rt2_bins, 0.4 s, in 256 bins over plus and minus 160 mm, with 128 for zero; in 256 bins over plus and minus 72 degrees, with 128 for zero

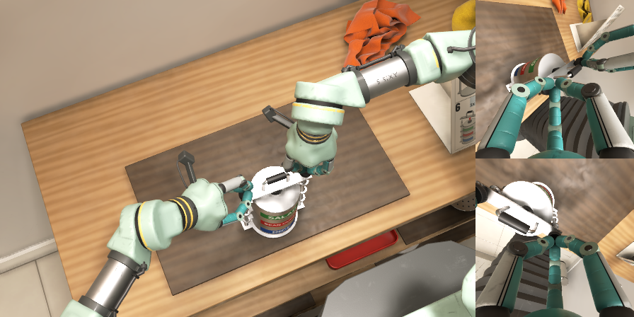R 438 36 220, 1 -1 -100, 3 -100 1, 3, tips 0 -10 146, 9 5 147, -8 5 147. L 441 166 214, 20 -80 -57, 13 -55 82, 3, tips 0 10 147, 8 -5 146, -8 -5 147. Base. Camera 61 313 1205, 41 -15 -90, -39 -92 -3

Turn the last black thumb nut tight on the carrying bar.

0 128 128 128 128 129 214 248 128 128 128 128 128 128 128 128 128 128 128 128 128 128 128 226 128 128 128 128 128 128 128 128 128 128 128 128
